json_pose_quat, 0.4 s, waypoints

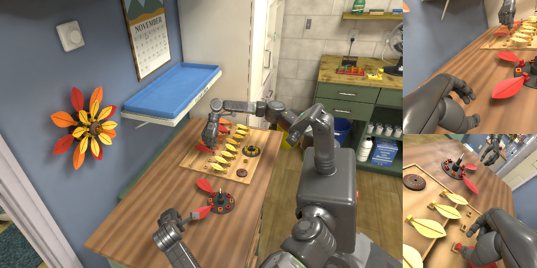R 603 -247 69, 0 1 -100, -2 100 1, 9, tips 15 30 124, 15 64 125, 6 43 74, -10 40 66, -22 39 59. L 533 248 64, -8 -37 -93, -78 60 -17, 26, tips 15 -26 124, 24 -68 126, 6 -67 125, -10 -40 66, -21 -39 60. Base. Camera 145 752 920, 38 -73 -57, -90 -42 -6
{"right": {"position": [0.603, -0.247, 0.069], "rotation": [0.001, 0.009, -1.000, -0.007], "gripper": 0.009, "thumb": [0.015, 0.030, 0.124], "index": [0.015, 0.064, 0.125], "middle": [0.006, 0.043, 0.074], "ring": [-0.010, 0.040, 0.066], "little": [-0.022, 0.039, 0.059]}, "left": {"position": [0.533, 0.248, 0.064], "rotation": [0.119, 0.419, -0.887, 0.152], "gripper": 0.026, "thumb": [0.015, -0.026, 0.124], "index": [0.024, -0.068, 0.126], "middle": [0.006, -0.067, 0.125], "ring": [-0.010, -0.040, 0.066], "little": [-0.021, -0.039, 0.060]}, "base": [0.000, 0.000, 0.000]}

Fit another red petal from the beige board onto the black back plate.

{"right": {"position": [0.604, -0.251, 0.036], "rotation": [0.002, 0.009, -1.000, -0.003], "ring": [-0.010, 0.041, 0.066], "little": [-0.021, 0.039, 0.059]}, "left": {"position": [0.534, 0.248, 0.063], "middle": [0.006, -0.068, 0.125], "ring": [-0.010, -0.040, 0.067]}}
